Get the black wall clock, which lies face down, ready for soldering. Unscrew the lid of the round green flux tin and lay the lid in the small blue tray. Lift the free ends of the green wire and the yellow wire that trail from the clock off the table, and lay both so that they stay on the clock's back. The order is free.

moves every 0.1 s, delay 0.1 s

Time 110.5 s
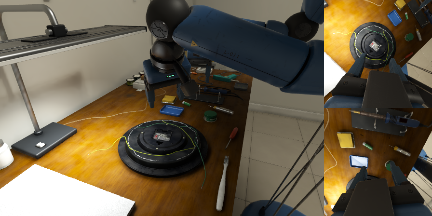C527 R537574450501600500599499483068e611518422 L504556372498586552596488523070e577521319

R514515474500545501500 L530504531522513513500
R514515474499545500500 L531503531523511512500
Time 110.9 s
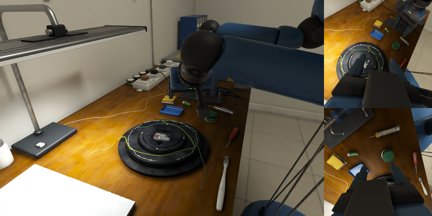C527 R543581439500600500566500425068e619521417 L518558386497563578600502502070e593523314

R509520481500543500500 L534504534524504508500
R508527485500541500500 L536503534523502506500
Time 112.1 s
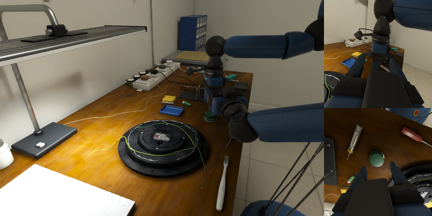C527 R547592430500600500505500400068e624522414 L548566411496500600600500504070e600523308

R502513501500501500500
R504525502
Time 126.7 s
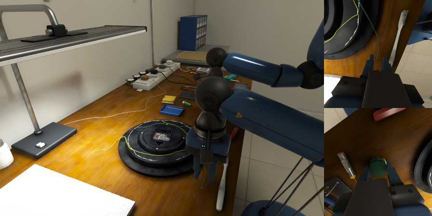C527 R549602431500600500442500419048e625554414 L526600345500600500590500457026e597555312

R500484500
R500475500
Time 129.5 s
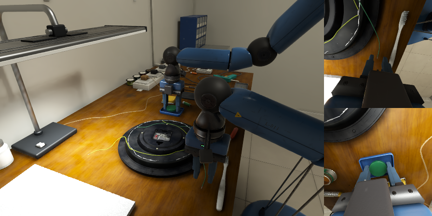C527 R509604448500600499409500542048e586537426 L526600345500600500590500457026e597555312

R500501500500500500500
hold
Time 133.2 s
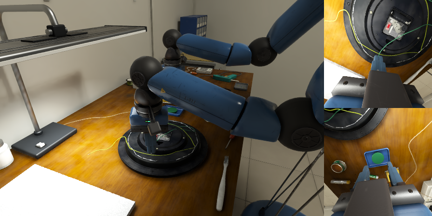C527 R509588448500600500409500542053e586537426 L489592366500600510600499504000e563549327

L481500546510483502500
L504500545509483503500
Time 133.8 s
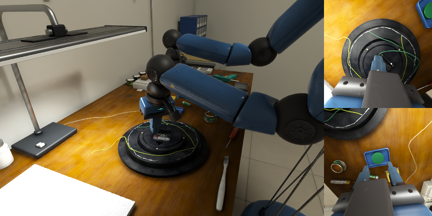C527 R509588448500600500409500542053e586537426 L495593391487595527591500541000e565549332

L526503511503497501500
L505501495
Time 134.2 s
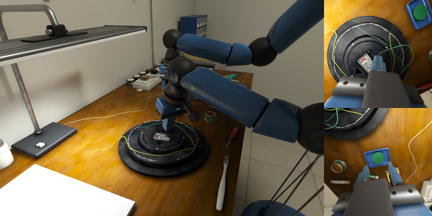C527 R509588448500600500409500542053e586537426 L502593393484594530589500545000e575552328

L480499473
L488500483
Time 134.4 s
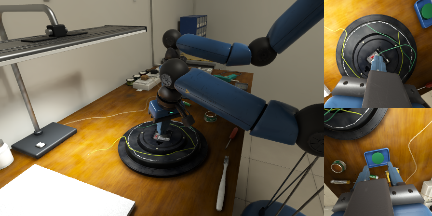C527 R509588448500600500409500542053e586537426 L497593387484594530589500545000e573552327

hold
L500500500
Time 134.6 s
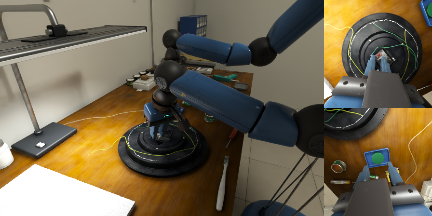C527 R509588447500600500409500542053e586537426 L495593384484594531589500545026e572552326

L500499500500500500500
L500499500
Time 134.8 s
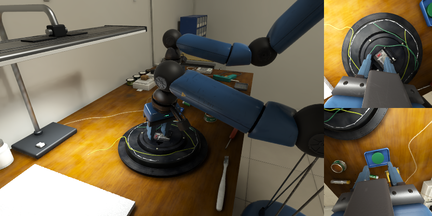C527 R509588448500600500409500542053e586537426 L495593384484594530589500545038e572552326

hold
hold
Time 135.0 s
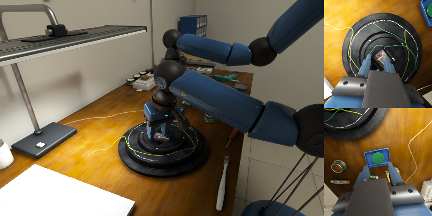C527 R509588448500600500409500542053e586537426 L495593384484594531589500545038e572552326

L503482495
L503467491499503501488
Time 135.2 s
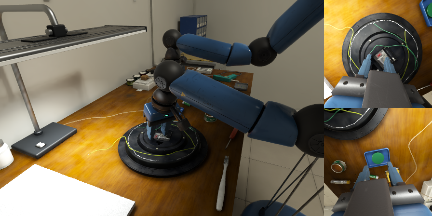C527 R509588448500600500409500542053e586537426 L495592384485594530589500545038e572552326

L487479493493515507500
L469499497487529513500
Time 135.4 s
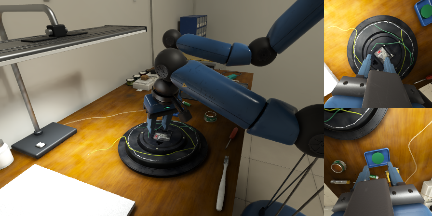C527 R509588448500600500409500542053e586537426 L495585382484594530591503541038e572552326

L461508499483535514500
L460509500482536514500
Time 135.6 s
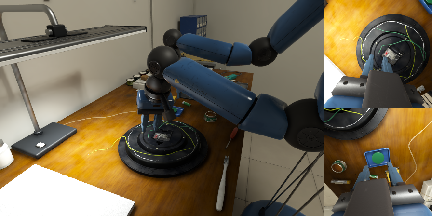C527 R509587448500600500409500542053e586537426 L487586381480595524597517516026e567550329

L462509500481536513500
L464508499480536512500
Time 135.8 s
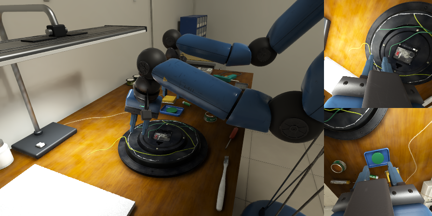C527 R509588448500600500409500542053e586537426 L478588382476595517595527486026e562547332

L466508499480537510500
L466509499479537508500
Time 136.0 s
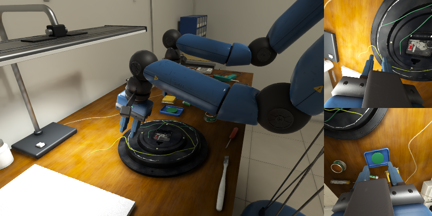C527 R509588448500600500409500542053e586537426 L470590382471595510585530457026e557544335

L463512499478537507500
L460514500478537506500
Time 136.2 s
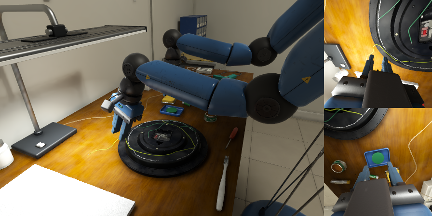C527 R509588448500600500409500542053e586537426 L462592382467594503567526430026e552541338

L462514500478537504500
L468513500479534503500
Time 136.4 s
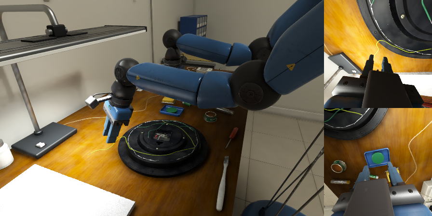C527 R509588448500600500409500542053e586537426 L454596382464593498544515411026e545535342

L482507500487521502500
L495501500495507501500
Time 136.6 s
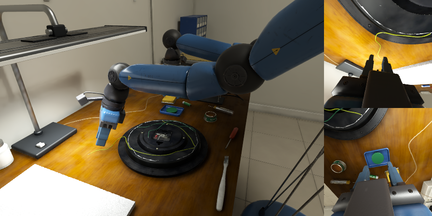C527 R509588448500600500409500542053e586537426 L447598382461592493522502402026e539528346

hold
hold
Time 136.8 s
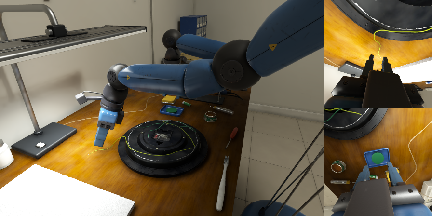C527 R509588448500600500409500542053e586537426 L447598382460591492519500402026e537527347

L501511499
L501520498
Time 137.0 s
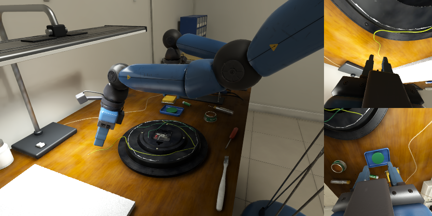C527 R509588448500600500409500542053e586537426 L447599382460591492519500402026e537527347

L502517498
L501510499
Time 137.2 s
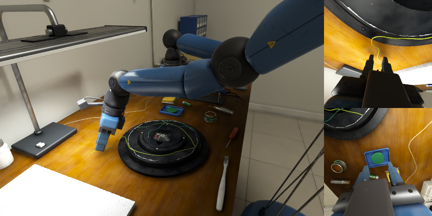C527 R509588448500600500409500542053e586537426 L447604381460591492519500402026e536525347

hold
hold
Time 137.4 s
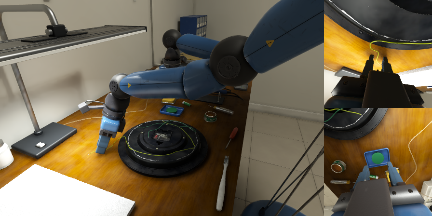C527 R509588448500600500409500542053e586537426 L447605381460591492519500402026e536525348

L501500499500500500474
L500500500
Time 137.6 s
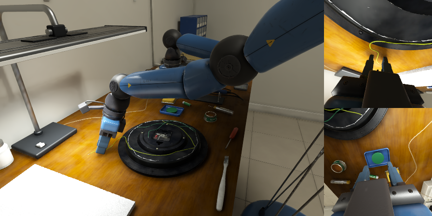C527 R509588448500600500409500542053e586537426 L447605381460591492519500402026e536525348

hold
hold
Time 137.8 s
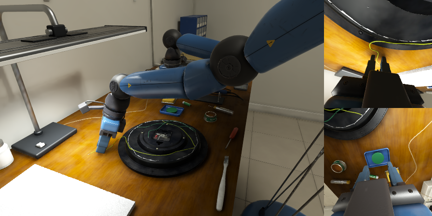C527 R509588448500600500409500542053e586537426 L447605381460591492519500402011e536525348

hold
hold
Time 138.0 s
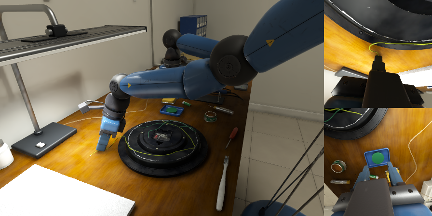C527 R509588448500600500409500542053e586537426 L447605381460591492519500402000e536525348

hold
hold
L503482496500497500500
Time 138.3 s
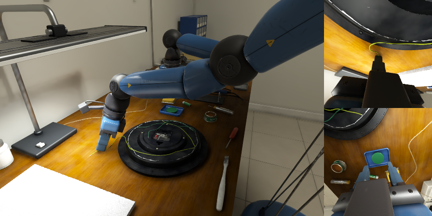C527 R509588448500600500409500542053e586537426 L447605381460591492519500402000e536525348

L506465492500493501500
L506471493501494501500
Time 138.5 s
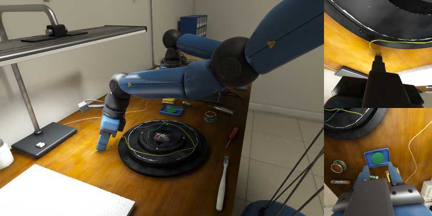C527 R509588448500600500409500542053e586537426 L448602381460591491521500402000e537527347

L503488497
hold
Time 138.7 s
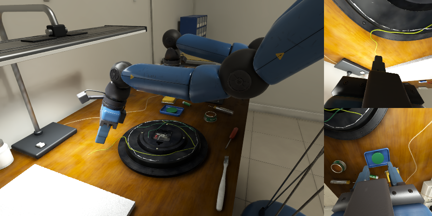C527 R509588448500600500409500542053e586537426 L449595379460591490526501403000e541531345

L499500500
hold
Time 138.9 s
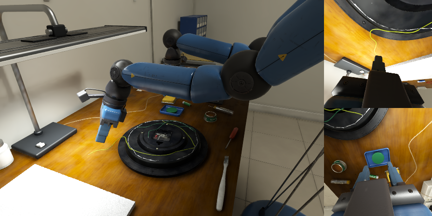C527 R509588448500600500409500542053e586537426 L449595379460591490526501403000e541531345

hold
L511507511502499492526
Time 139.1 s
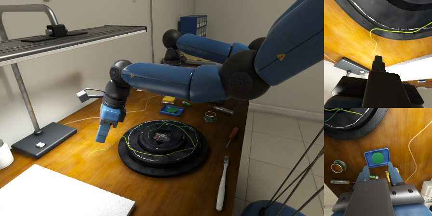C527 R509588448500600500409500542053e586537426 L449595379460591490526501403000e541531345

L519515520504497486500
L514511515503498490500
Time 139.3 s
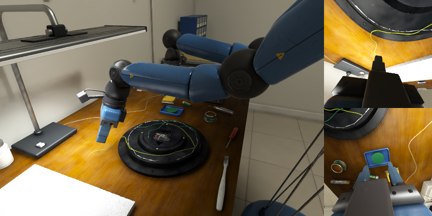C527 R509588448500600500409500542053e586537426 L451596381465593491527501404000e540529346

L505503505501499496500
L501500500500500499500
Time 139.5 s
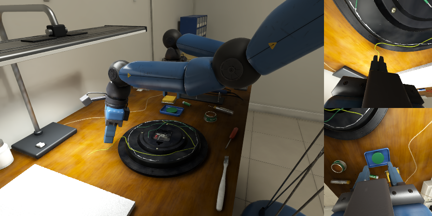C527 R509588448500600500409500542053e586537426 L454599384473596492529500404012e537526348

hold
hold
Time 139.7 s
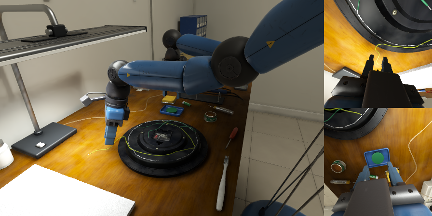C527 R509588448500600500409500542053e586537426 L454599384474596492529500404026e537525348

hold
hold
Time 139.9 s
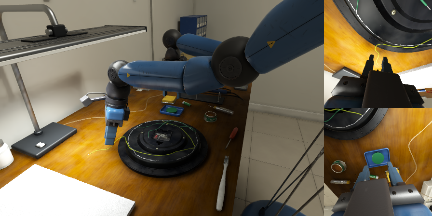C527 R509588448500600500409500542053e586537426 L455599384474596492529500404026e537525348

L500509500
L501517500
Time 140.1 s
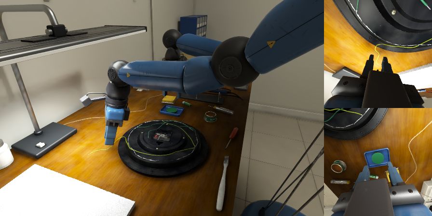C527 R509588448500600500409500542053e586537426 L454600384473596492528500404026e537525348

L501515499
L500509500
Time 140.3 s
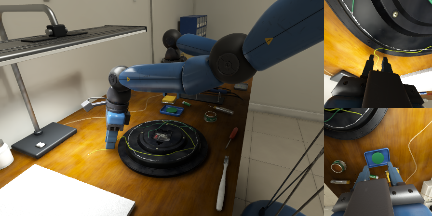C527 R509588448500600500409500542053e586537426 L455604384474596492529500404026e536524349

L500504500
hold
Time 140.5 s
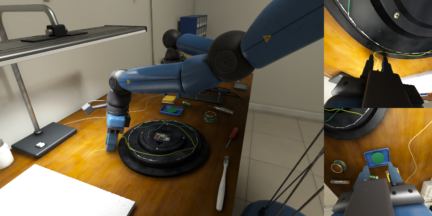C527 R509588448500600500409500542053e586537426 L455606384474596492529500404026e535523349

hold
L500500500500500500474
hold
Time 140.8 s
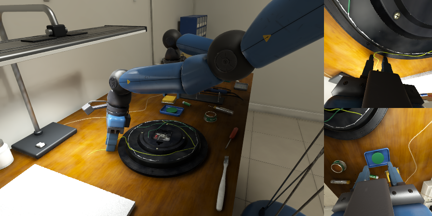C527 R509588448500600500409500542053e586537426 L455606384474596492528500404026e535523350

hold
hold
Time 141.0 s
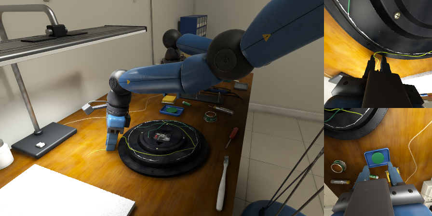C527 R509588448500600500409500542053e586537426 L455606384474596492529500404012e534522350

L500499500
hold
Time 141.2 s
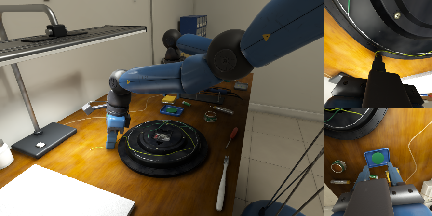C527 R509588448500600500409500542053e586537426 L455606384474596492529500404000e534522350

hold
hold
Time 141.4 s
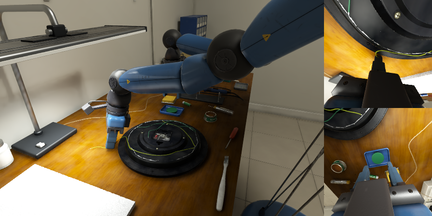C527 R509588448500600500409500542053e586537426 L455606384474596492529500404000e534522350

L502485498501493502500
L505472496502487504500
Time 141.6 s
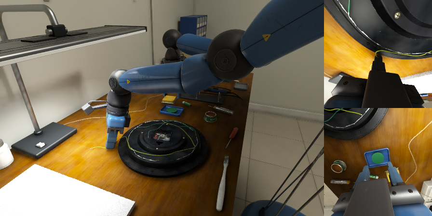C527 R509588448500600500409500542053e586537426 L455605384473596492530500405000e534522350

L505479496501490503500
L502492498
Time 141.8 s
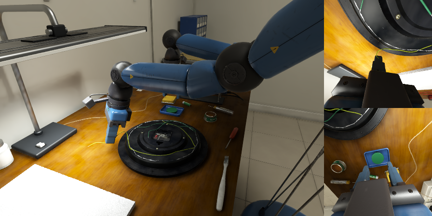C527 R509588448500600500409500542053e586537426 L456598383471595491539503408000e539528347

hold
hold
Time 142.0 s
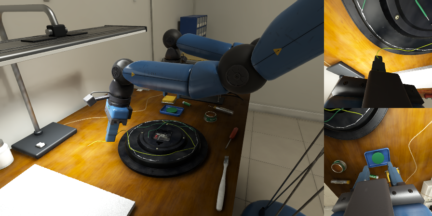C527 R509587448500600500409500542053e586537426 L456598383471595490541503409000e540529347

hold
hold
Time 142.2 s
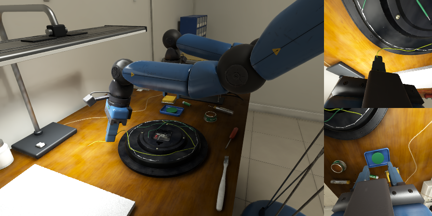C527 R509588448500600500409500542053e586537426 L456598383471595490541503409000e540529347

hold
hold
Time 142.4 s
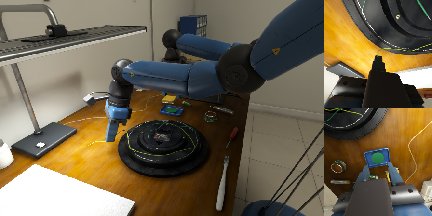C527 R509588448500600500409500542053e586537426 L456598383471595490541503409000e540529347

hold
L501494493504487504500
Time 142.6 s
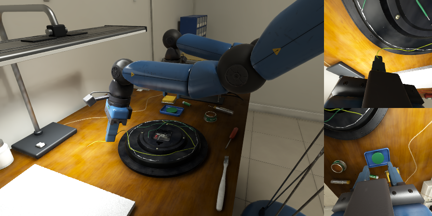C527 R509588448500600500409500542053e586537426 L456598383471595490541503409000e540529347

L502488486507473508500
L503488479507467507500
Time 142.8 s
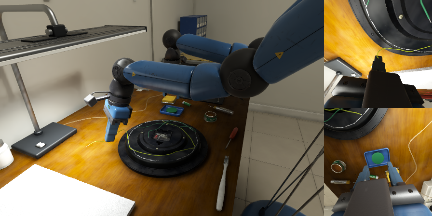C527 R509588448500600500409500542053e586537426 L456596381469594490553508415000e541530346

L504490475507466505500
L506494474508466503500
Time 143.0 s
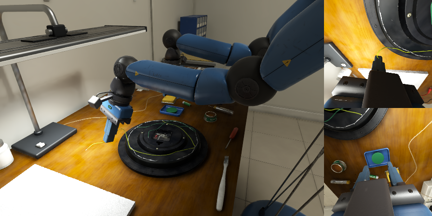C527 R509588448500600500409500542053e586537426 L456593376467594487572516432000e544534344

L509498475507467500500
L512499478507467499500
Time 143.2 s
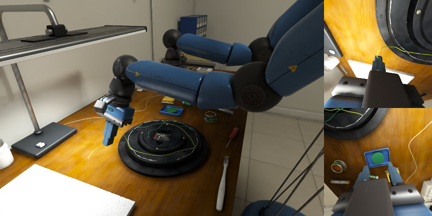C527 R509588448500600500409500542053e586537426 L458592370469594485586521454000e545536341

L515499481507466498500
L517499484507467497500
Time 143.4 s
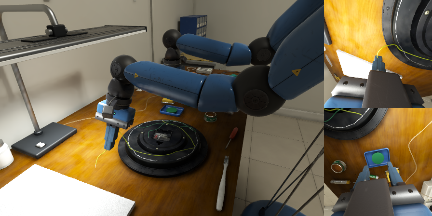C527 R509588448500600500409500542053e586537426 L461592366475595483595521478000e546537339

L517499486507468497500
L517499489506467497500
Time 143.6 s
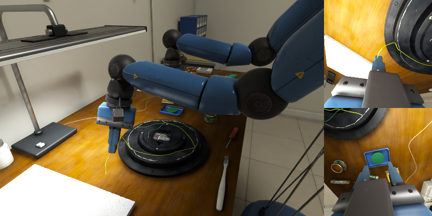C527 R509588448500600500409500542053e586537426 L464592362482597482598519504000e546538337

L517499491506467496500
L518499494506468495500
